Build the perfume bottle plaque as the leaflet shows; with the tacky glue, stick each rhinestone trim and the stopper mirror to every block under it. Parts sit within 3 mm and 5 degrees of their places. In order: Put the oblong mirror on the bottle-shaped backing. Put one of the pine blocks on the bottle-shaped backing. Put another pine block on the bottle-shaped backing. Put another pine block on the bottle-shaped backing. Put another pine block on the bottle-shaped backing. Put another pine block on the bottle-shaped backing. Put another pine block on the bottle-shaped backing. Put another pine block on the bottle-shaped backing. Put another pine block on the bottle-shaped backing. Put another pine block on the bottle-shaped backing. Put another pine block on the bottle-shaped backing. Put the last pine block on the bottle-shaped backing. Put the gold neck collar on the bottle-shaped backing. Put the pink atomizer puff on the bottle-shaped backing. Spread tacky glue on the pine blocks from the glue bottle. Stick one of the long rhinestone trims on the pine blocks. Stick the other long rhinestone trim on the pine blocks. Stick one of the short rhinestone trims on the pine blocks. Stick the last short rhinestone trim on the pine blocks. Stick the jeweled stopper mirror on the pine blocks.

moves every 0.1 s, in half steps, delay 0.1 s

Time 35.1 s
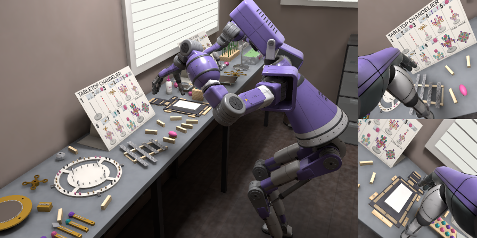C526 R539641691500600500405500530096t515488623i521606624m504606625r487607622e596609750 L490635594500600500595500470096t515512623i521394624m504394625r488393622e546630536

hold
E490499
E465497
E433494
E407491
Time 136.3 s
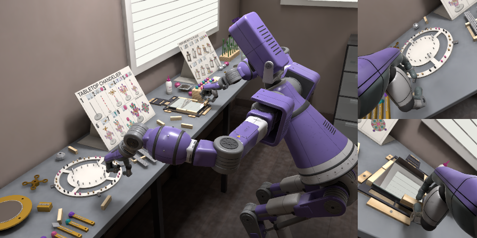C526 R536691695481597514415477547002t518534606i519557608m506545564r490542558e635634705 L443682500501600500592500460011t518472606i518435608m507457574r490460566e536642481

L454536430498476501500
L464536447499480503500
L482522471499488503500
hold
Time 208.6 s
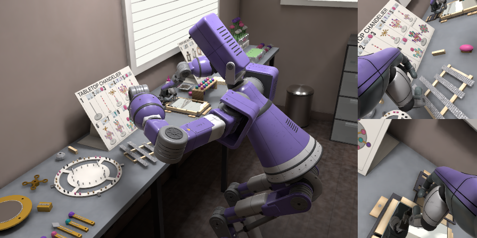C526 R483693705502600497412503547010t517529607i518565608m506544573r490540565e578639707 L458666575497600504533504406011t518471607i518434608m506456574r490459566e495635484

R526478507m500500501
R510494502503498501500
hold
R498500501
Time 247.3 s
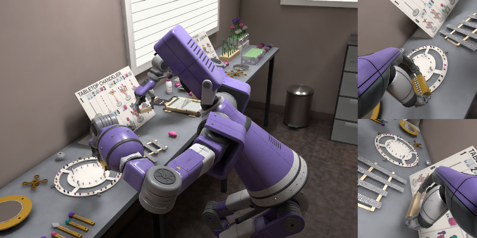C526 R465665628500600500414499449037t515511624i515582626m506544564r490542558e550635673 L437665516500600500551500414040t515483625i523428625m506428626r490458556e489634435

B492469468
B492472471
B493476476
B495481481
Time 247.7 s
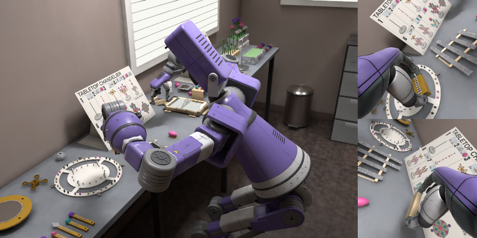C526 R478665645500600500410499456037t515511624i515582626m506544564r490542558e568635685 L441665537500600500544500410040t515483625i523428625m506428626r490458556e486634454

B497488487
B499494494
B500497497
B500493494
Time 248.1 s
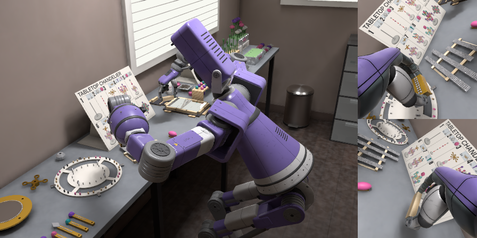C526 R484665652500600500409499459037t515511624i515582626m506544564r490542558e573635689 L443665545500600500541500409040t515483625i523428625m506428626r490458556e486634459

B500487487
B500480481
R502500504 B500474476
B500470472
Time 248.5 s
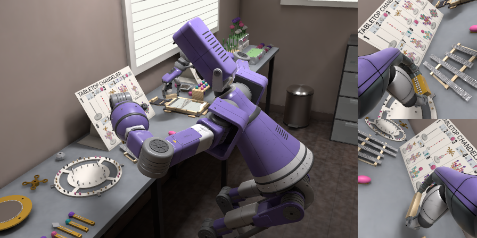C526 R491665662500600500407500463037t515511624i515582626m506544564r490542558e583635696 L445665557500600500537500407040t515483625i523428625m506428626r490458556e484634471

B500468469
B499466467
B499465467
B500467468
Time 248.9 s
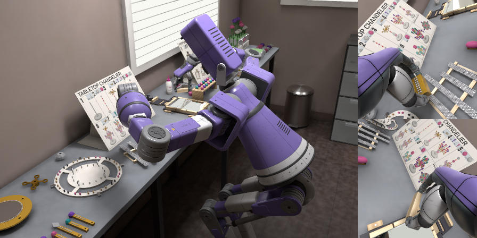C526 R509665686500600500404499473037t515511624i515582626m506544564r490542558e602635708 L453665586500600500526500404040t515483625i523428625m506428626r490458556e481634494

B500469470
B500473473
B500478478
L499500498 B500483483
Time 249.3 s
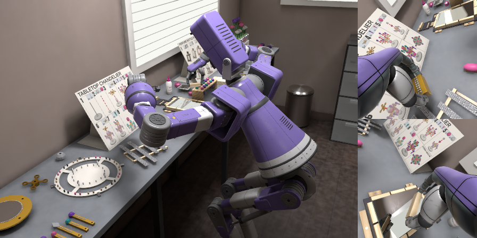C526 R523665700499600500402499481037t515511624i515582626m506544564r490542558e619635716 L459665605500600500519500402040t515483625i523428625m506428626r490458556e481634513

B500489490
B500495495
hold
hold
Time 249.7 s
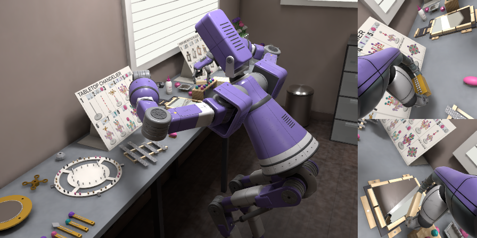C526 R529665705499600500401499483037t515511624i515582626m506544564r490542558e623635718 L462665612500600500516500401040t515483625i523428625m506428626r490458556e481634518

hold
hold
R484506504498520501500
R464514508497540502500
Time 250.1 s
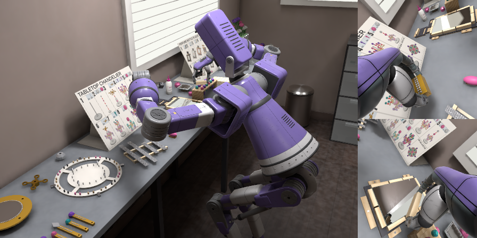C526 R528665705499600500401499485037t515511624i515582626m506544564r490542558e623635718 L462665612500600500516500401040t515483625i523428625m506428626r490458556e481634517

R453520509495552503500
R449520512495558506500
R448522513495562506500
R445522512495564506500 Lt499491498i500504499r500499500
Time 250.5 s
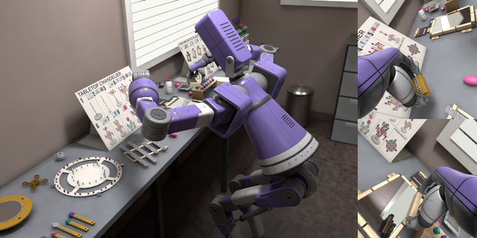C526 R518669708496600497403497525037t515511624i515582626m506544564r490542558e614634720 L462665612500600500516500401040t515483625i523428625m506428626r490458556e481634518

R442522512496564505500e430484509
R443522514496564505500
R445522512497564507500
R445524512496564505500
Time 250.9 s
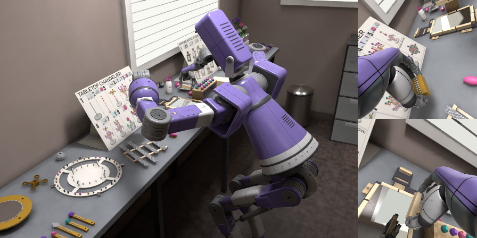C526 R505674710490599496426495567037t515511624i515582626m506544564r490542558e598632721 L462665612500600500516500401040t514483624i524428625m506428626r490457556e481634518

R445522512496562505500
R445522512496562505500e402494484 Lt501490499m500505498
R447522511496562505500e406498479
R447522511495562506500e407504473
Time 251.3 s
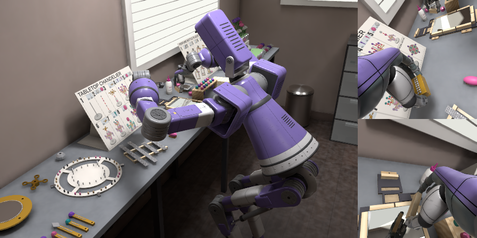C526 R491679713484599499470497595037t515511624i515582626m506544564r490542558e577631718 L462665612500600500516500401040t514483624i524428625m506428625r490457556e481634518

R447522511495562506500e407506466
R445522510496562505500
R447526508496562505500
R450530509496560505500 Lt502491499
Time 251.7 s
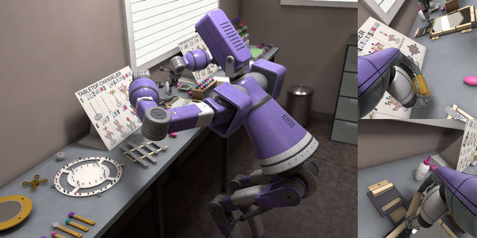C526 R481683716481598502511500599037t515511624i515582626m506544564r490542558e557634710 L462665612500600500516500401040t514483624i524428625m506428625r490457556e481634518

R459530508498552504500
R467530506498540504500
R482520503500522503500
hold
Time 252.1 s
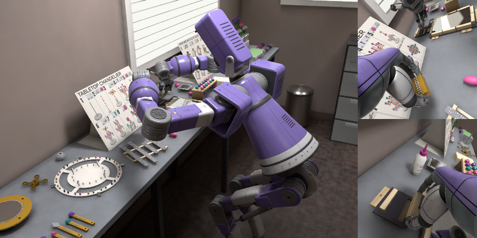C526 R473690717480598506544503590037t515511624i515582626m506544564r490542558e545639701 L462665612500600500516500401040t515483624i524428625m506428625r490457556e481634518

hold
hold
R497508502498500497500
R495516503495500496500
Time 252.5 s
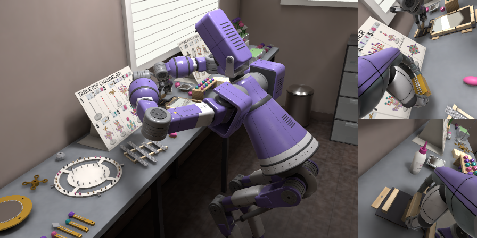C526 R473690717480598507545503589037t515511624i515582626m506544564r490542558e545639701 L462665612500600500516500401040t515483624i524428625m506428625r490457556e481634518

R495518503
R497514502501500502500
R500512500
R500510500
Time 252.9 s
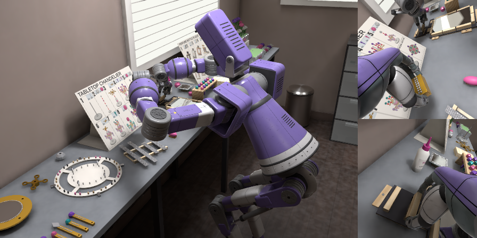C526 R472694718481598505545504589037t515511624i515582626m506544564r490542558e544641700 L462665612500600500516500401040t515483624i524428625m506428625r490457556e481634518

hold
hold
hold
R500502500
R498506501
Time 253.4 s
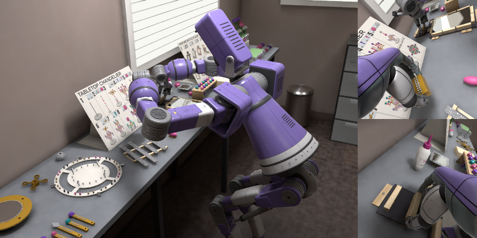C526 R472695718481598506545504589037t515511624i515582626m506544564r490542558e544642700 L462665612500600500516500401040t515483624i524428625m506428625r490457556e481634518

R498508501
R500506500501500502500
R500504500
hold
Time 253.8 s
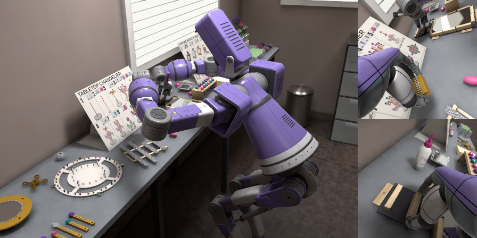C526 R471696718480598506545504589037t515511624i515582626m506544564r490542558e544643700 L462665612500600500516500401040t515483624i524428625m506428625r490457556e481634518

R501502502
Re501492502
R501500502502500499500
R500500500503500498500
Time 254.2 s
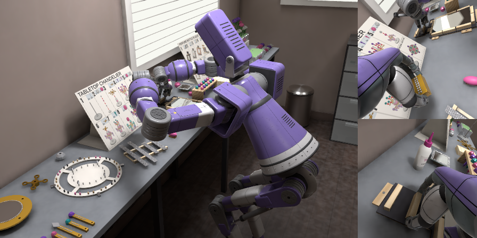C526 R472696718480598507545503589037t515511624i515582626m506544564r490542558e544642700 L462665612500600500516500401040t515483624i524428625m506428625r490457556e481634518

R502502499505500497500
R500502500504500495500
R498500501499500491500
R498500501495500489500
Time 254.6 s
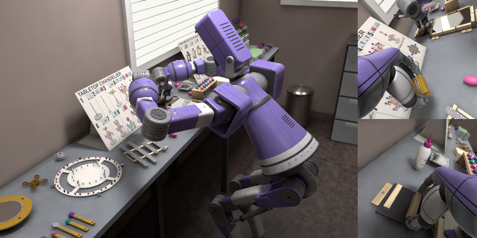C526 R472697718483598509545500589037t515511624i515581626m506544564r490542558e542642698 L462665612500600500516500401040t515483624i524428625m506428625r490457556e481634518

R496502501493500487500
R496502501494500485500
R496502501494500485500
R496504501493500487500
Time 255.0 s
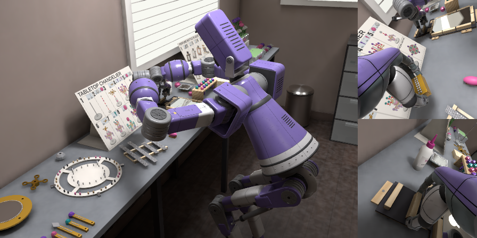C526 R471697718494600504545499589037t515511624i515582626m506544564r490542558e537642693 L462665612500600500516500401040t515483624i524428625m506428625r490457556e481634518

R497502500495500494500
hold
R500502500
hold
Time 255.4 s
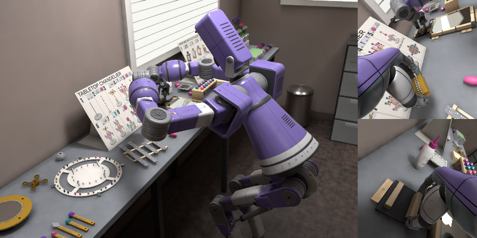C526 R471697718498600501545500589037t515511624i515582626m506544564r490542558e536643691 L462665612500600500516500401040t515483624i524428625m506428625r490457556e481634518

hold
hold
R500500500
R500498500
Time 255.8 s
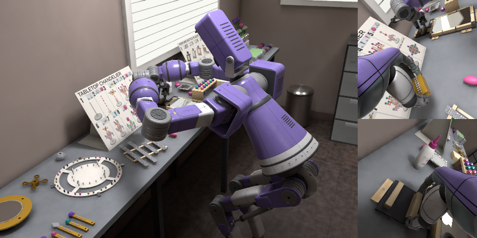C526 R471697718498600501545500589037t515511624i515582626m506544564r490542558e536643691 L462665612500600500516500401040t515483624i524428625m506428625r490457556e481634518

R499498498
R499500498
hold
R500502500
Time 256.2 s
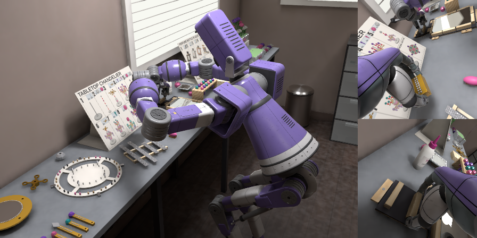C526 R471697718498600501545500589037t515511624i515582626m506544564r490542558e536642691 L462665612500600500516500401040t515483624i524428625m506428625r490457556e481634518

hold
R500502500
R500502500
hold
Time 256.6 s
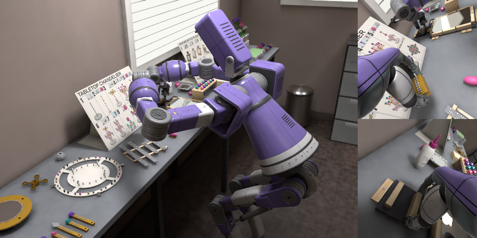C526 R471697718498600501545500589037t515511624i515582626m506544564r490542558e536643691 L462665612500600500516500401040t515483624i524428625m506428625r490457556e481634518

hold
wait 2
R497502500
hold
hold
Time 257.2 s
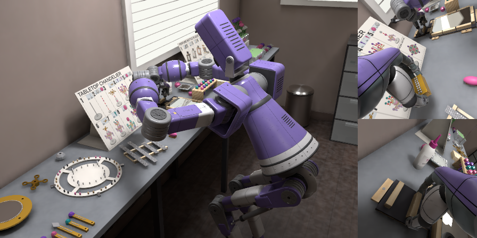C526 R471697718498600501545500589037t515511624i515582626m506544564r490542558e536643691 L462665612500600500516500401040t515483624i524428625m506428625r490457556e481634518

R500502500
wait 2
Rt500504500i500496500
Rt499500500i500499500
Rt500499500i500501500
Rt500498500i500502500
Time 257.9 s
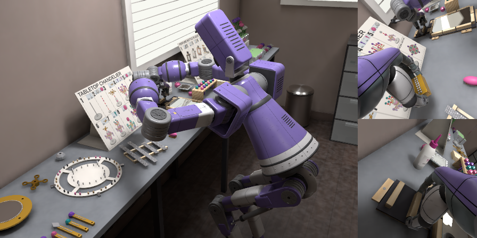C526 R471697718498600501545500589038t515510625i515583625m506544564r490542558e536643691 L462665612500600500516500401040t515483624i524428625m506428625r490457556e481634518

Rt500498500i500502500
Rt500497500i500503500
Rt500496500i500506500m500499504r500499503
Ri500507500m500500506r500499505
Ri500504500m500499507r500498506 Lt500490499i499505500m500504500
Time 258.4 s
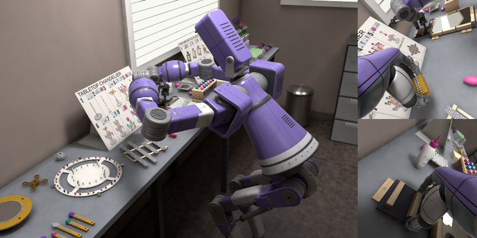C526 R471698718498600501545500589044t515507625i515588626m506544566r490542559e536643691 L462665612500600500516500401040t515483624i524428625m506428625r490457556e481634518

Ri500501500m500500505r500499505
Ri500499500m500500504
Rr500500502
R500494500i500499500
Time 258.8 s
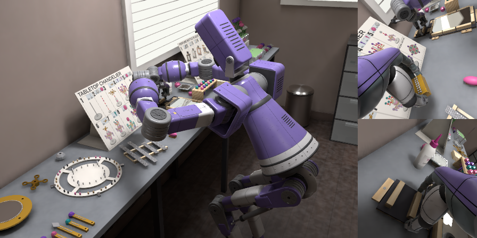C526 R471698718498600501545500589046t515505625i515590626m506544573r490540565e536643691 L462665612500600500516500401040t515482624i523428626m507427626r490457556e481634518

R500484500
R502478499
R502476496499500498500
R505476487
